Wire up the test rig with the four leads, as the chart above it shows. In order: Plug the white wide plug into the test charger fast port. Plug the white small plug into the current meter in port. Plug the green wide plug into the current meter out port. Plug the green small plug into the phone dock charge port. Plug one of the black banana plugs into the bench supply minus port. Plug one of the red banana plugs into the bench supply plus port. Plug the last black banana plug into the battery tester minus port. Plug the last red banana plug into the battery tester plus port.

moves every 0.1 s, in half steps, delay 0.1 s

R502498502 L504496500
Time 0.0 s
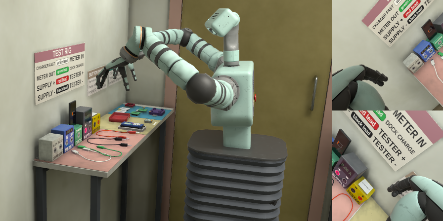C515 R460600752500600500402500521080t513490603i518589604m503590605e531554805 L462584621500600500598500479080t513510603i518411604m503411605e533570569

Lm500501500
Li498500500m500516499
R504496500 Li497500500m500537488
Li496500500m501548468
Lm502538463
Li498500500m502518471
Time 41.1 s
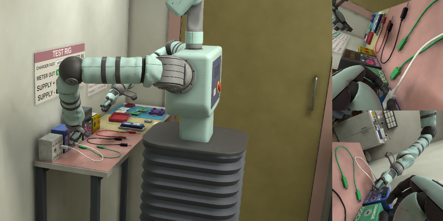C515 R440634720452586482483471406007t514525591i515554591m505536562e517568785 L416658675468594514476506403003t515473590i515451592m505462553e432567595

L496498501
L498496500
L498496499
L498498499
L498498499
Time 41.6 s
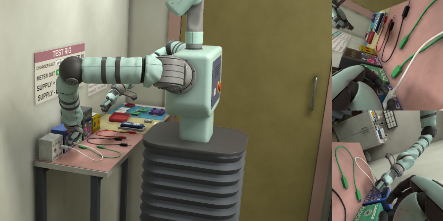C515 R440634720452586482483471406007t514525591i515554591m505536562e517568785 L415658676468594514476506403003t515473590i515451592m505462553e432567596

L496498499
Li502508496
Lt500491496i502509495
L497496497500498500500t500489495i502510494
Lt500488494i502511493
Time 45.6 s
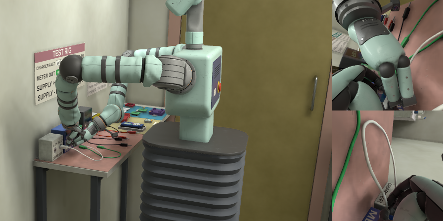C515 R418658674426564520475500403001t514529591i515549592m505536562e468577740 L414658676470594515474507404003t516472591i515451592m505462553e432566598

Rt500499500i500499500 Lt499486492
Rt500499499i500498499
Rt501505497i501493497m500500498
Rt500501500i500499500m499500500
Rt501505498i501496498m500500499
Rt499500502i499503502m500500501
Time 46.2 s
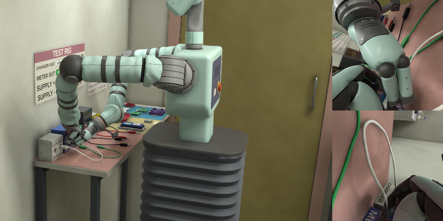C515 R418658674426564520475500403000t515531589i516546591m505536561e468577740 L414658676470594515474507404003t515472591i515451592m505462553e432566598

hold
R498498500t499499502i499503502
R494498501
R495496503i500500499
R495496503 L498498500
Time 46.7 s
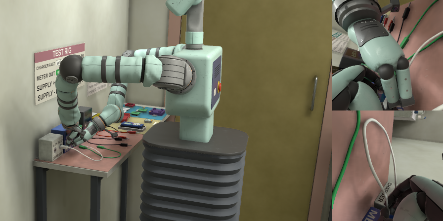C515 R418658674426564520475500403000t515531591i515549592m505536562e468577740 L414658676470594515474507404003t515472591i515451592m505462553e432566598

R493498504t500499500
R491498504 L498498500
R489498505
R489498505i500500501
R487498505t499500500i500499500 Lt499490494i502511493
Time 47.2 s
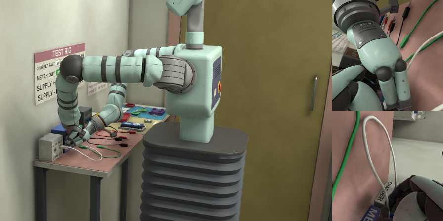C515 R417658675426564519475500403000t516531590i515548590m505536562e468577740 L414658676470594515474507404003t515472591i515451592m505462553e432566598

R485498508t499504498i500497499m500500498 L498498500t498494497i501508496m500500499
R485498508t500507497i501494498m500500497 Lt499493496
R487498507i501494498 L500498500t500492496i502510494
R485496508m500500497 Lt501490495i503511493
R484498508m500500497 L498498500t501489494i503512492m500500501
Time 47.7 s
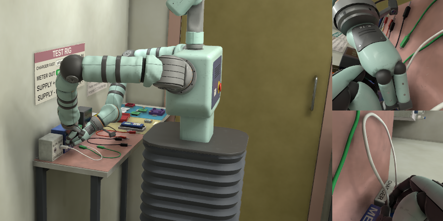C515 R416658675426565519475500403000t517532589i516548590m505536559e468577740 L413658676470594515474507404003t513472590i515451593m505462552e432566598

Lt501487494i501513492
Lt501486492i498513491
Rm500500497 Lt502486493i502514491
hold
R487496507t498505498i500495499m500500498
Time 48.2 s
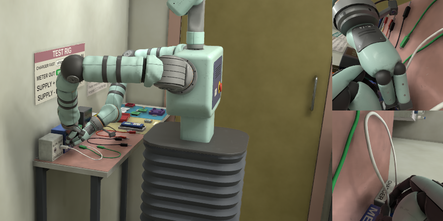C515 R416658675426564519475500403000t517533589i516547589m505537556e468577740 L413658676470594515474507404003t513472590i515451592m505462553e432566599

R495496503t498500500i500499501m500500503
R502496500t498495502i499504502m500500505
R510496498t498493502i499506502m500502505
R516492496t498493502i499507502m500500505e498492499
R521482495i499504501m500500504 L502498500
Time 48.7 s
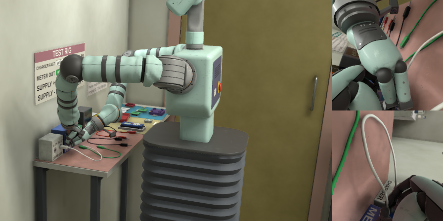C515 R417658674426564520475500403003t515528590i515551591m505537559e468577740 L413658676470594515474507404003t514472591i515451592m505462553e432566598

R526470504499500496500t500498500i500501500
R531462523498500492500
R534460545497500486500
R538462569495500481500t500501500e530436560 L498496500
R537466579494500477500e539434564
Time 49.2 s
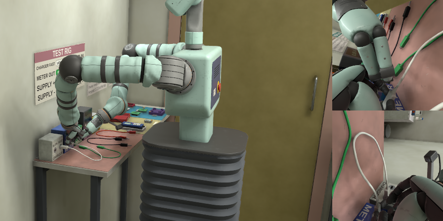C515 R424650681431570518475500403007t515525591i515554592m505537562e472565750 L413658676470594515474507404003t513472591i515451592m505462553e432566598

R532470578494500477500e544440561
R527476563495500481500 L498498500
R520480546497500486500
R512488530498500490500
R505494513
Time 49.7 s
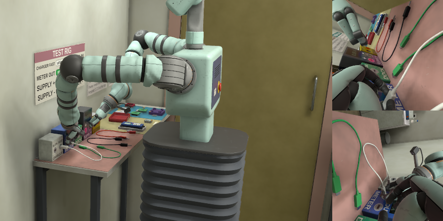C515 R432644698443581514475500403006t515526591i515554592m505537562e481554762 L413658676470594515474507404003t513472591i515451592m505462553e432566598

hold
hold
hold
hold
R504494517498500499500 L500498500t502492496i502508495
R512490538493500498500 L502498500t500499500i500501500
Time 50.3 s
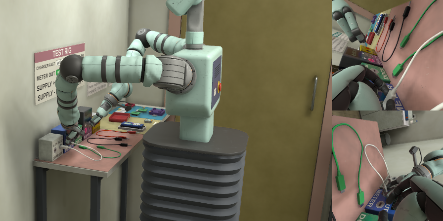C515 R433643700445582514475499403006t515526591i515554592m505537562e483554764 L413658676470594515474507404003t514472591i515451592m505462553e432566598

R520486563489498499500 Lt500501500i500499500
R525482580485496498500 L502494500t499502500i499498500
R530480593483494496500 L506486499t499503500i499498500
R532480601480494495500 L512474499t500503500i500497500
R533480605482496494500 L518456499500502500500t500503500i500496500m500500501
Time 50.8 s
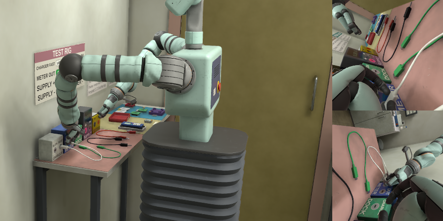C515 R439639722447585499478486403006t515526591i515554592m505537562e510559782 L414655676470594514474506404007t513475591i515449593m505462553e432563597

R533480605483496496500 L524446504499506502500t501500500i500497499m500501504
R529480598483494496500 L527468524497518505500m500502506
R526482586483494496500 L526498545497526505500i500500499m500501506
R519486565487496497500 L524514552497528505500m500500505
R511490545491498498500 L520516546496526507500m500500504
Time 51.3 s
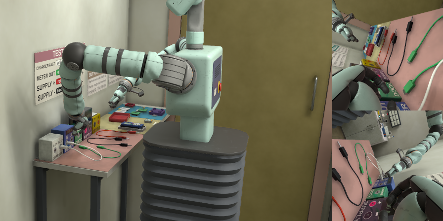C515 R447635747451586484482473406006t515526591i515554592m505537562e531564787 L421651685469593518457503410008t514475591i515446592m505463560e433557607

R505492521496498499500 L517512533498520507500
R505494503 L514506521499514504500
L508502508500508502500
hold
hold
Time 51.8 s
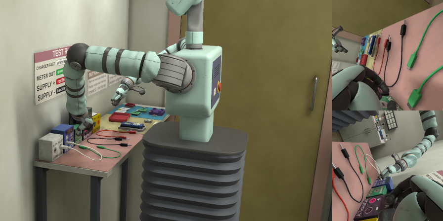C515 R448634750451586482483471406006t515526591i515554592m505537562e532563787 L423653691468593520447500415008t514475591i515446592m505464562e434558614

L502498500
L502498500
hold
hold
R501498496
hold
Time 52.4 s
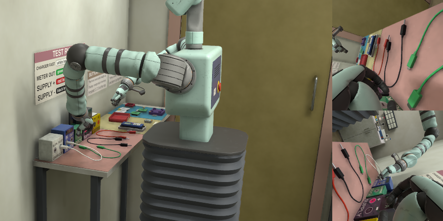C515 R448634750451586482483471406006t515526591i515554592m505537562e532564788 L423653691468593520447500415008t514475591i515446592m505464562e434558614

hold
R501496498
hold
L501504498t500506501i499494500
L501520498t500507501
L501530498
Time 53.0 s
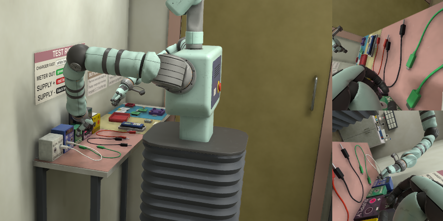C515 R448634750451586482483471406006t515526591i515554592m505537562e532564787 L423655691468593520447500415013t514479591i514442592m505464562e434561615

L501536498500498500500t500503499
L501534498
L501530498t500500499
L501526498
L501520498
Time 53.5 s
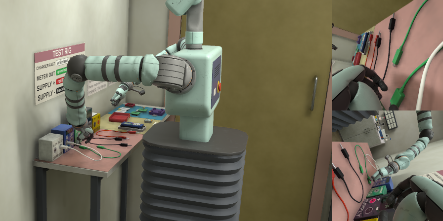C515 R448634750452586482483471406006t515526591i515554592m505537562e532564787 L423665691468593520448500415017t514482590i514440592m505464562e435570615

L501514498
L501510498
L501506498
hold
hold
Lt500495500i500504500
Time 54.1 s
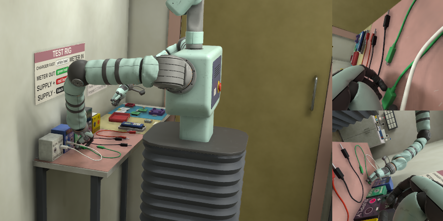C515 R448634750451586482483471406006t515526591i515554592m505537562e532564787 L423668691468593520448500415017t514482590i514440591m505464562e435572616

hold
L501498498
Li501504501
Li501504501
Lt501499500i501504501
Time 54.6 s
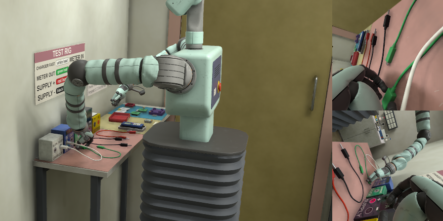C515 R448634750451586482483471406006t515526591i515554592m505537562e531564787 L423667691468593520448500415010t514476590i515445591m505464562e435572616

Lt500498500i500505500
Lt500497500i500505500
Lt500497500i500505500
Lt500499499i500502499
L501500496t501494497i501506497m500500498
Lt501488494i502511494m500500497
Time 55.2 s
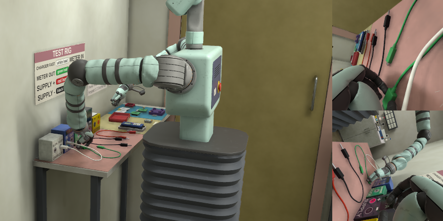C515 R448634750451586482483471406006t515526591i515554592m505537562e531564787 L423667691468593520448500415006t514475591i515449591m505464562e435572616

Lt502487494i502511494
Lt502487494i503513494m500500497
Lm500500497
hold
Lt502486494m500500497
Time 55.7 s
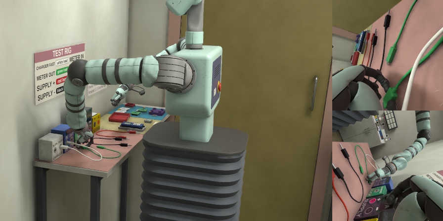C515 R448634750451586482483471406006t515526591i515554592m505537562e531564787 L423667691468593520448500415005t513474590i523451591m506463558e435572616

hold
Lt505486493m500500497
hold
hold
Lt506485492i494511494m500499499
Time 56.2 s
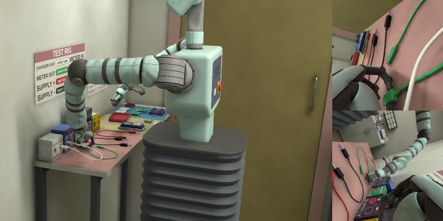C515 R448634750451586482483471406006t515526591i515554592m505537562e531564787 L423667691468593520448500415004t512474591i524452590m506463554e435572616

R500496492 L505496495
R497496482 L509484494
R496496474 L513464495t505488493i497511493m500499499
R494496467 L519446493t504492496i498508496
R491496457 L522438488500494500500t502494497i498507496
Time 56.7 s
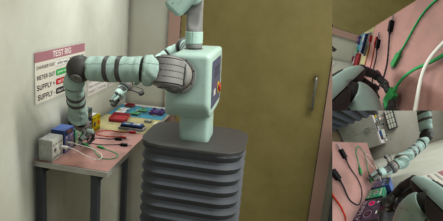C515 R446634745452586482483471406006t515526591i515554592m505537562e530564787 L425661690468593520448500415006t517474590i516449592m506462553e434565614

R492496451 L518438483502484500500t501492496
R492496451 L509452479502476501500t500490495i501508495
R488496453500500500500 L498478476502470501500t501489494i502509495
R490498461 L487502481502472500500t500490496i501508496
R495496470 L475522490500480500500t500494498i501505498
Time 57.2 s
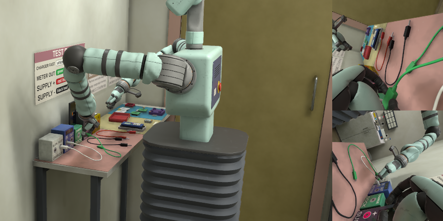C515 R443634733452586482483471406006t515526591i515554592m505537562e524565787 L426652685464592513468501405006t517475590i515449591m506462552e433561604

R497496480 L473528499500488502500
L480526501t500494497
L488518501
hold
L500498498
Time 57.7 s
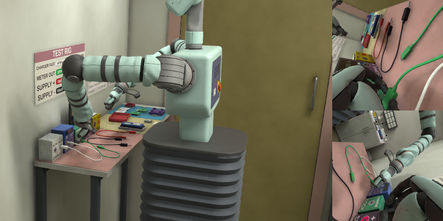C515 R443634731452586482483471406006t515526591i515554592m505537562e523566786 L421658685462592511473501404006t517475590i515449592m506462552e433567605

hold
hold
hold
L500498498500502498500
L498498499497504495500
L496498501496506493500
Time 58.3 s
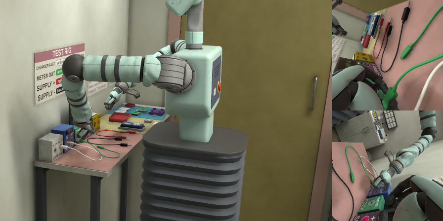C515 R443634731452586482483471406006t515526591i515554592m505537562e523566786 L421658685464593511472501404006t517475590i515449592m506462552e433565607

L494496501496506493500
L494496501496508493500
L494496500494506493500
L494496500494504493500t499494497
L496496499497504495500
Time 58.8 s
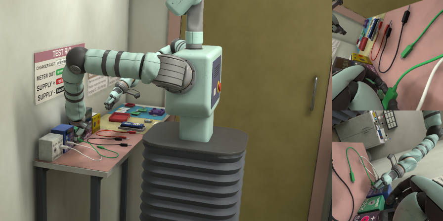C515 R443634731452586482483471406006t515526591i515554592m505537562e523566786 L419658686472595509466498406006t517475590i515449592m506462552e434560615

L498496499
L498496499
L498498499
L498498499
L498496499
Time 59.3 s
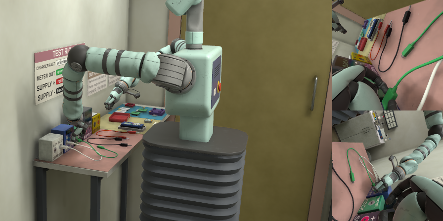C515 R443634731452586482483471406006t515526591i515554592m505537562e523566786 L418658686473596508465498406006t515475590i515449592m506462552e435560617

L496496499
L496496499
L496498499t500493497i501507496
L496498499t500491496i501508495
Lt500490496i502510495
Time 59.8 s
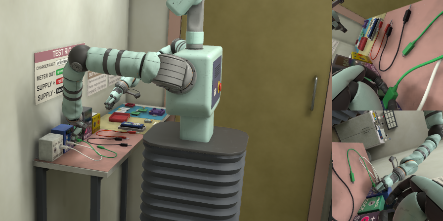C515 R443634731452586482483471406006t515526591i515554592m505537562e523566786 L417658687473596508465498406006t516475590i515449591m506462552e435560617

Lt500488495i502511494
Lt500487494i502512493
Lt500486494i502512493
hold
hold
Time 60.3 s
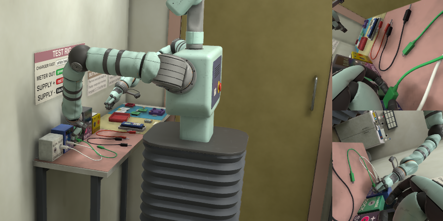C515 R443634731452586482483471406006t515526591i515554592m505537562e523566786 L416658687472596508465498406006t515474590i522450592m506462552e435560617

Lt501491496i495509495
Lt502494497i492505497
Lt503494497i493506496
Lt502493497i499508496
Lt501491496i502509495
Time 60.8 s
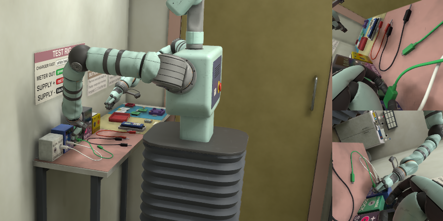C515 R443634731452586482483471406006t515526591i515554592m505537562e523566786 L417658687473596508465498406006t516475590i515449591m506462552e435560617

Lt500489495i502510495
Lt500488494i501511493
L501496498t500486494i501513493
L509498496
L519498495t500488495i502511494
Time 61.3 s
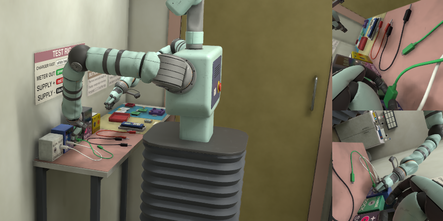C515 R443634731452586482483471406006t515526591i515554592m505537562e523566786 L417658687473596508465498406006t515474590i522450592m506462552e435560617

L517498496t502492496i495508495
Lt504494497i493505496
L503496497i497506496
Li499505497
hold
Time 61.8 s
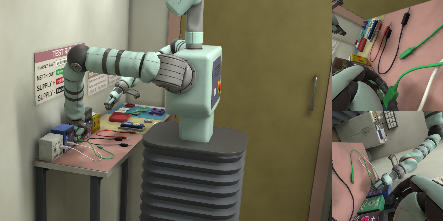C515 R443634731452586482483471406006t515526591i515554592m505537562e523566786 L419658686473596508465498406006t517475591i515450591m506462552e435560616

hold
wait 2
L501496498500500502500
L500496498501500506500
L498498499500500508500
L495498497500500508500
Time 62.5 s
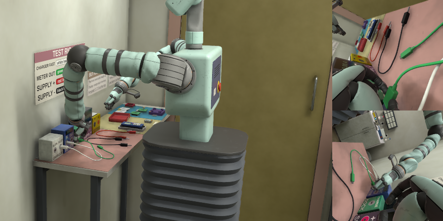C515 R443634731452586482483471406006t515526591i515554592m505537562e523566786 L419658686470595509465497406006t517475590i515449591m506462552e434560615

L497496497501500506500t499494498
L500496498501500506500
L498498499
L498498499
L498496499
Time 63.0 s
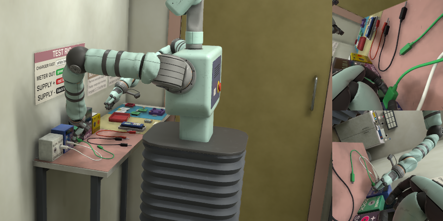C515 R443634731452586482483471406006t515526591i515554592m505537562e523566786 L417658686465593509465496406006t515475591i515449591m506462552e434561614

L498496499
L498498499
L498498499
L496496499
L494496500t500492497i501507497
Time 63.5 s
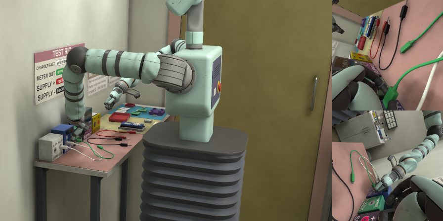C515 R443634731452586482483471406006t515526591i515554592m505537562e523566786 L417658687466593509465496406006t516475591i515449591m506462552e434561615

Lt500491496i501508496
Lt500489495i502509495
Lt500488494i502510494
Lt500487494i502512494
Lt500486493i502512493
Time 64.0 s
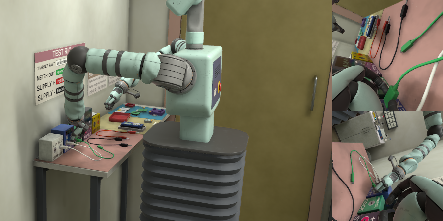C515 R443634731452586482483471406006t515526591i515554592m505537562e523566786 L416658687466593509465496406006t516475590i515449591m506462552e434561615

hold
hold
hold
L505498497
L511498495
